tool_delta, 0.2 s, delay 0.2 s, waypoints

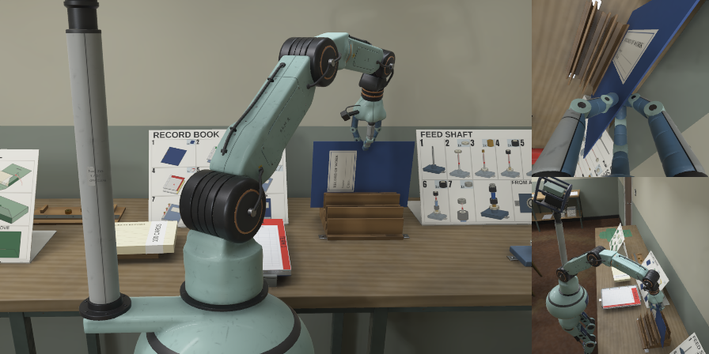R 293 424 1471, -1 97 25, -3 -25 97, 3, tips 0 -12 147, 7 5 148, -8 5 147. Base. Camera 683, 0 34 94, 100 -1 0

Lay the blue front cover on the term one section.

R501502488500500500526t500530481i467479467m533480468 B499500500
